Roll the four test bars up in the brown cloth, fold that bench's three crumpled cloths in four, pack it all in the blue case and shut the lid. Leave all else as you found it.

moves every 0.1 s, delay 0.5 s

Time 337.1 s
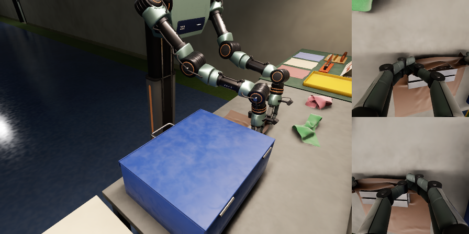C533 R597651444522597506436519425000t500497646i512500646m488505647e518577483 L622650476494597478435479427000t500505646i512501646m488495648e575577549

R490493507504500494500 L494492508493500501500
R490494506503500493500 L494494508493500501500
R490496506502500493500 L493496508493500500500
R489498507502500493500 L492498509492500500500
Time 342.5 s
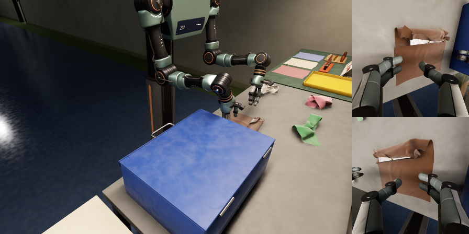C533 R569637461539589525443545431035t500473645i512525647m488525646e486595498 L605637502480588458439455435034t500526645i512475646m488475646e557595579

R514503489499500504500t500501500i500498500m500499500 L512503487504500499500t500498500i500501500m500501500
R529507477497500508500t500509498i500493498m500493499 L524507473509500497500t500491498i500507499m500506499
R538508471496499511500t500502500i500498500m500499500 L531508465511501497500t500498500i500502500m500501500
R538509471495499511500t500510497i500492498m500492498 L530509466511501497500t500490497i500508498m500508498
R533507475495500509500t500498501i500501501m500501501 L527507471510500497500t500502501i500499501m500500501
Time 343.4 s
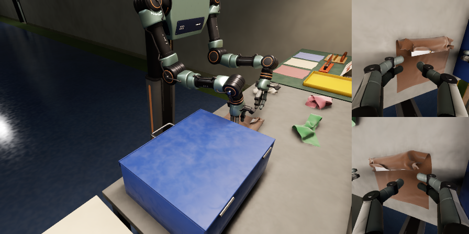C533 R581640452528593522439535429026t500478644i512521646m488522646e505587487 L614640491482593469437465430026t500521645i512479646m488478646e569587562

hold
L499498501
hold
hold
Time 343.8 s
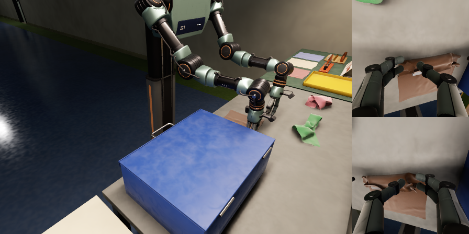C533 R592643443517597517436524427023t500480644i512520646m488520646e517576479 L624643481485597480436475427027t500522645i512479647m488478647e578577551

hold
L499499501
B494500500
B483499500
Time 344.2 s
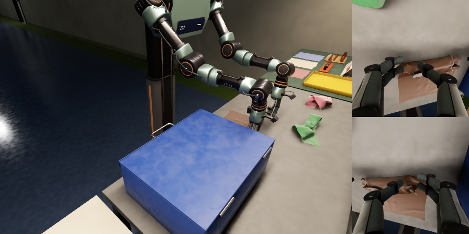C533 R592643443517597517436524427027t500477645i512521646m488521646e517576479 L624643481485597480436475427027t500523645i512478647m488478647e578577551

B468499500
B456498499
B445498499
B439498499
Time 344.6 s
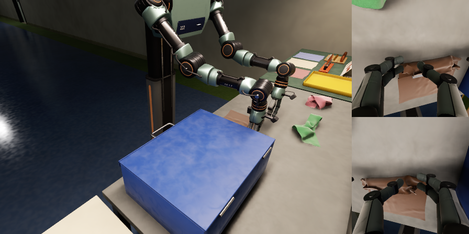C533 R592643443517597517436524427027t500477645i512521646m488521646e516576479 L624643481485597480436475427027t500523645i512478647m488478647e578577552

B437498499
B439498499
B445498499
B453498500
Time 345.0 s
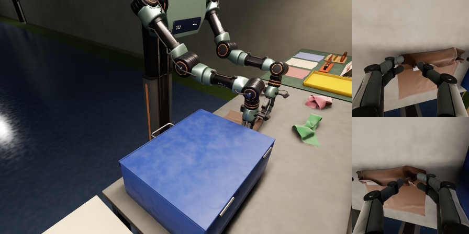C533 R581643452517597517436524427027t500477645i512521646m488521646e502577491 L613643490485597480436475427027t500523645i512478647m488478647e563578562

B465499500
B481499500
hold
hold
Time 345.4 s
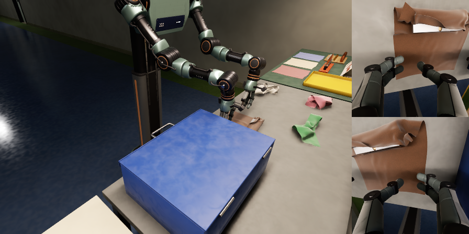C533 R560643468517597517436524427027t500477645i512521646m488521646e483576506 L592643507485597480436475427027t500523645i512478647m488478647e545577578

hold
hold
hold
hold
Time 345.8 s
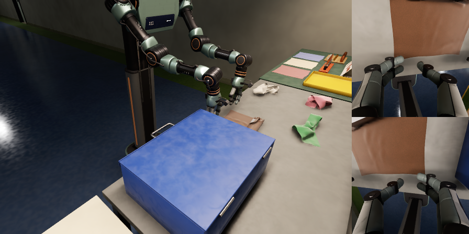C533 R549642477517597517436524427027t500477645i512521646m488521646e476576512 L581642515485597480436475427027t500523645i512478647m488478647e537577584

hold
hold
hold
hold
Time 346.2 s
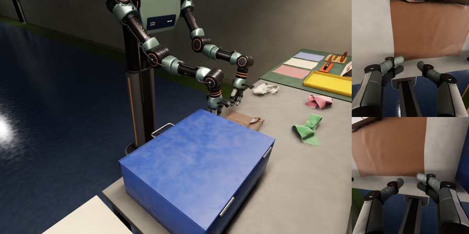C533 R551643475517597517436524427027t500477645i512521646m488521646e476576512 L583643513485597481436475427027t500523645i512478647m488478647e537577584

hold
hold
hold
hold
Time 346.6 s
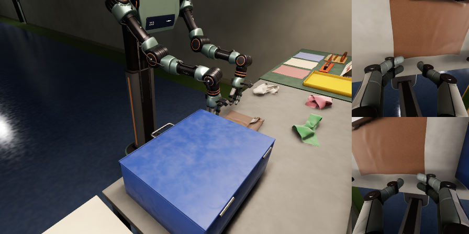C533 R550643476517597517436524427027t500477645i512521646m488521646e476576512 L582643514485597480436475427027t500523645i512478647m488478647e537577584

hold
R501508501497500502500 L499508499503500498500
R502517501493500504500 L499517499506500496500
R504521502492500505500 L498522498508500496500
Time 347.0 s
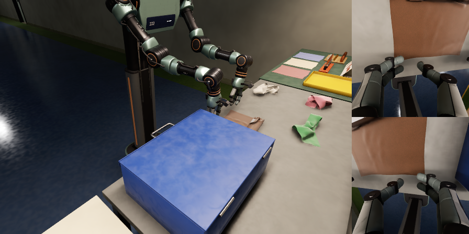C533 R550643476517597517436524427027t500477645i512521646m488521646e475576512 L582643514485597480436475427027t500523645i512478647m488478647e537577584

R504520501492500505500 L499521498508500496500
R502516501494500504500 L499516499506500496500
R500510501496500502500 L499509500504500497500
R499505501497500501500 L498505501502500498500
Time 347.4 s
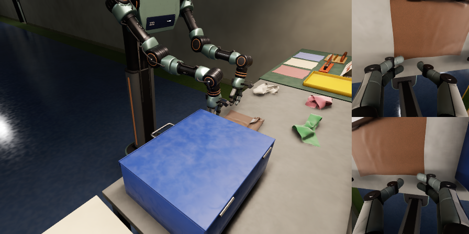C533 R551646476515598514435521426027t500477645i512521646m488521646e477575513 L582646514486598483436478427027t500523645i512478647m488478647e537576582

R498503501498500501500 L498502501501500498500
R498503501498500501500 L498503502
R499503501 L499502501501500499500
R500501502499500500500 L499502502
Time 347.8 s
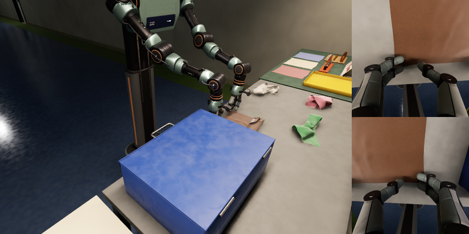C533 R552654476508600505435509425027t500477645i512521646m488521646e482571512 L583654513492599493435489425027t500523645i512478647m488478647e541569576

R500500502 L498500501
R499500503 L497499501
R499499504 L496499500
R500500504m500501501 L496499500
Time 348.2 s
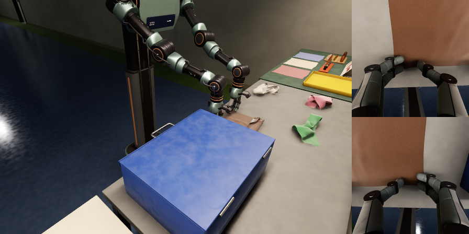C533 R552656476507600502434506425027t500477645i512521646m488521646e483569511 L582656513493600495434492425027t500523645i512478647m488478647e542566574

R500500503 L496499500i500499500
R500499503 L496499500i500499501m500499500
R500499504500500500500m500502501 L497499500i500498501
R501500504 L497499500
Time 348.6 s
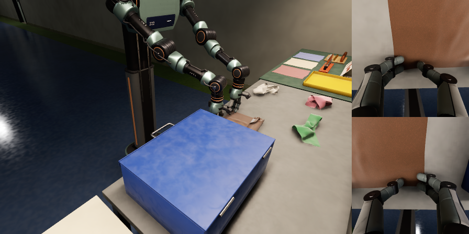C533 R553657476507600501434505425027t500477645i512521646m488521646e484568512 L582657512494600496434493425027t500523645i512479646m488478646e543564573

L496500500
R500500503 L496500500
R500500504 L496499500500500500500
R500500504 L495499500
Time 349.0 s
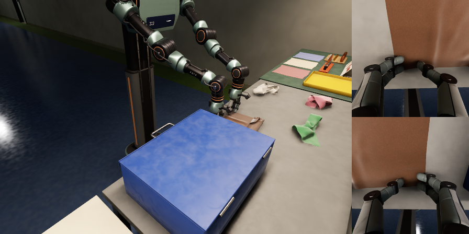C533 R553656477507600501434505425027t500477645i512521646m488522647e484568512 L581657512494600496434493425027t500523645i512478646m488478646e543563572

R500500503 L495500500e503492496
R500500503 L496499501e503493497
R500500504 L496499501e500499499
Rm500500501 L496499501e498503501
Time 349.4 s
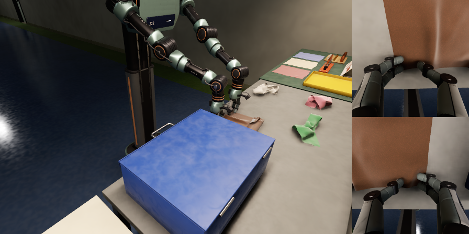C533 R554656478507600501434505425028t500477645i512521646m488523647e485566512 L581657511494600496434493425028t500523645i512478646m488478646e544560571

R499500503 L495499501e499500500
R500500503 L495499501
R500500504 L496499501i500500501
hold
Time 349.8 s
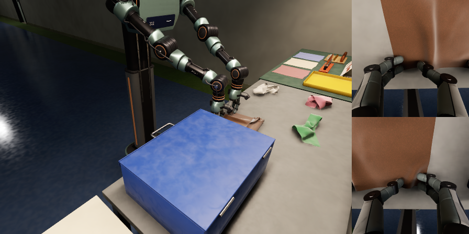C533 R555656478507600501434505425028t500477645i512521646m488523647e486565512 L580657510495600496435493425028t500523645i512477647m488478646e544559570

hold
hold
hold
Rm500499500
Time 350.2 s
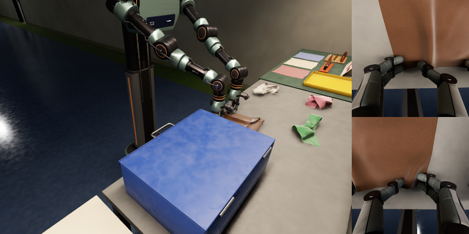C533 R556656479507600501434505425027t500477645i512521646m488522647e487564511 L579657509495600496434493425028t500523645i512477647m488478646e544558569

Li500500499
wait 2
Rt500504500i500496500m500496500 L499499504500500499500e497508503
R497500501t500505500m500495500 L500499504501500498500i500500501e495509504
Ri500495500m500495500 L500499504m500500501e501497498
Rt500505500i500495500m500496500 L501499504501500498500e508484493
Rt500505500i500495500m500496500 L501499504501500498500e506490495
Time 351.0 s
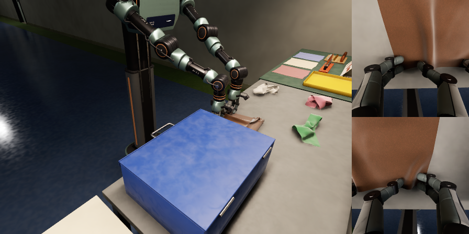C533 R556656479507600501434505425027t500477645i512521646m488521647e487564512 L579657509494600496434493425028t500523645i512478646m488478646e544558569

R497499500t500505500i500495500m500496500 L501499504502500498500i500498501e498504502
Rt500505500i500495500m500497501 L501499505e497507502
Rt500505500i500495500m500497501 L500500505501500498500i500497501m500498501e499501500
R498499501t500505500i500495500m500497501 L500500505501500498500e499500500
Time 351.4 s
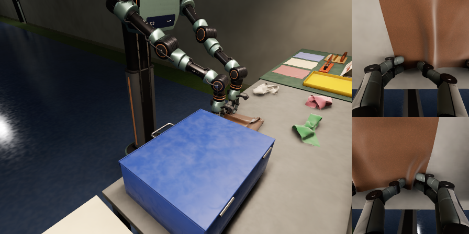C533 R556657479507600501434505425018t500482645i512517646m488516646e487564511 L580657510496600497434495425027t500523645i512479646m488479646e544557569

R498499500t500505500i500495500m500496500 L500500505501500498500e497505502
Rt500505500i500495500m500496500 L501500505501500498500m500497500e496507503
Rt500505500i500495500m500496500 L500500505501500498500e496506502
R498499501t500505500i500495500m500496500 L499500505501500499500i500498500e498504501
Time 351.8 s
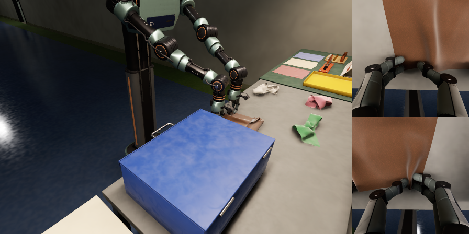C533 R555657479507600501434505425007t500488645i512512647m488511646e486565512 L581657510499600499434499425026t500523645i512479647m488479647e544558569

Rt500506499i500494499m500495500 Li500499500m500499500
Rt500502499i500494499 Li500500499m500501500
Rt500508496i500494497m500496498 Li500501500
Rt500517492i500487494m500489495 Li500501500
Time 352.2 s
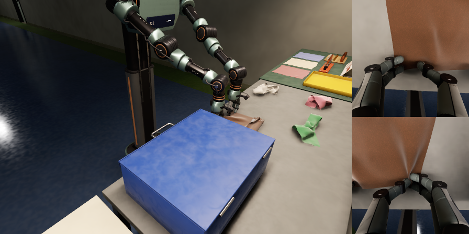C533 R555657479507600501434505425000t500493646i512507647m488507646e487564511 L582657511502600501434502425028t500523645i512478647m488478647e542560570

Rt500525486i500482490m500483491 Li500501500
Rt500527484i500480489m500481490 Li500502500m500501500
Lt500496501i500506500m500505500
L498500503t500496500
Rm500482491 Lt500495500i500506500m500505500
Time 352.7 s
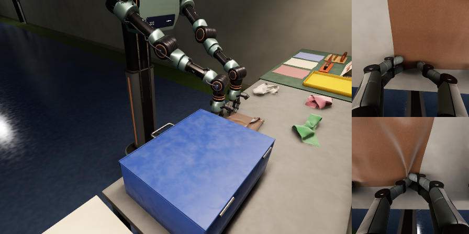C533 R555657479507600501434505425000t500493647i512505648m488506647e487565511 L582657511502600501434503425028t500523645i512477647m488478647e542561570

R498499501 L498500503501500499500t500495500i500506500m500505500e505490495
Lt500495500i500506500m500505500
Lt500495500i500506500m500505500
Lt500497500i500506500m500505500e498504502
Lt500500499i500506500m500505500
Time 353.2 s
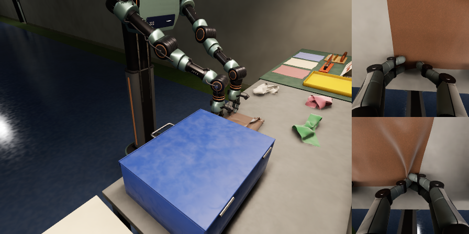C533 R555657479507600501434505425000t500494646i512504647m488505646e487565511 L582657511502600501434502425021t500520646i512483647m488482647e542560570

Li500506500m500506500
L498500504i500506500m500506500
Li500506499m500506499
Lt500501500i500505499m500506499
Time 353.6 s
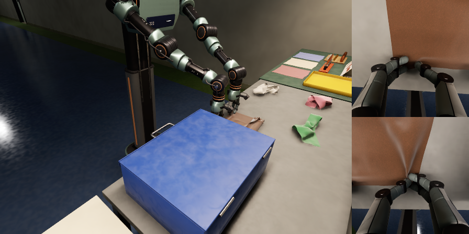C533 R555657479507600501434505425000t500494646i512504647m488505646e486565512 L582657511503600501434503425012t500518646i512490647m488487647e543558569

L497500503501500499500m500505500
Li500502500m500504500
L497499503t500497499i500502499m500500499
Lt500494499i500504498m500502498
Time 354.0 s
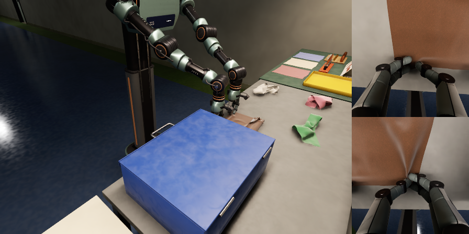C533 R555657479507600501434505425000t500494646i512504647m488505646e486565512 L582657511503600502434503425006t500519645i512496647m488494647e542559569

Lt500492498i500505498m500503498
Li500504498
hold
Lt500496499i500502499
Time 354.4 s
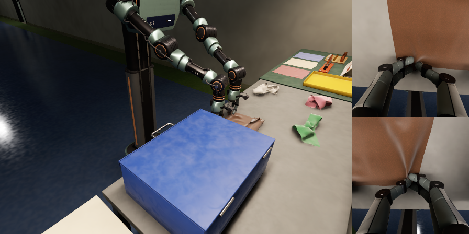C533 R555657479507600501434505425000t500494646i512504647m488505646e486565512 L581657511504600502434504425003t500519645i512500646m488499646e542559569

Lm500501500
hold
Lt500496499m500501500
hold
Li500503499
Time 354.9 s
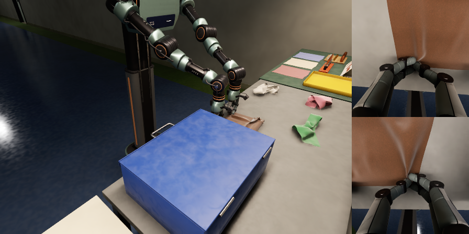C533 R555657479507600501434505425000t500494646i512504647m488505646e486565512 L581657511504600502434504425000t500515644i512503645m488501644e542559569

hold
Lt500494498i500504499m500503499
Lt500487494i500509495m500508496
Lt500480490i500513492m500512493
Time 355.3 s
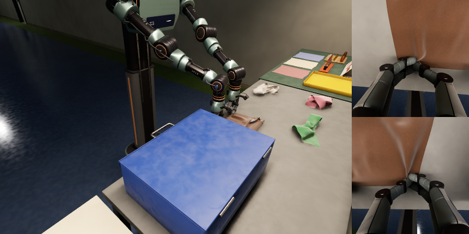C533 R555657479507600501434505425000t500494646i512504647m488505646e486565512 L581657511504600503434504425000t500514644i512503645m488502644e542559569

Li500513492m500511494
Lt500485493
hold
hold
Lm500510494
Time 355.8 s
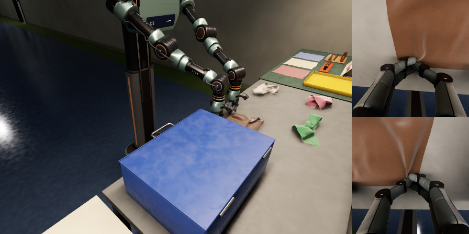C533 R555657479507600501434505425000t500494646i512504647m488505646e486565512 L581657511504600503434505425000t500510643i512506644m488505643e542559569

R498498501 L499497502499500501500e500504503
R498495500502500499500 L500495501497500503500e496515508
R498492500504500498500 L500492502496500504500e494520512
R499491500505500497500 L500491502495500505500e495517512
R499490501504499497500 L500490502494500505500e499511510
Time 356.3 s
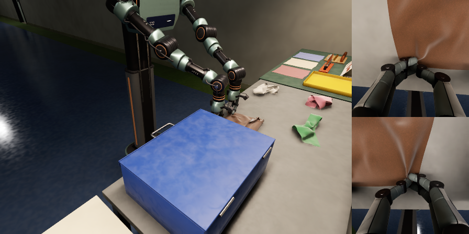C533 R555657479507600501434505425000t500494646i512504647m488505646e486565512 L581657511504600503434505425000t500508642i512506644m488506643e542559569

R499491500504499497500 L500491502495500505500m500510494
R499491500504500498500 L500491501495500504500
R499492500505500498500 L499492501495500504500
R499491500505500498500 L500491501494500505500
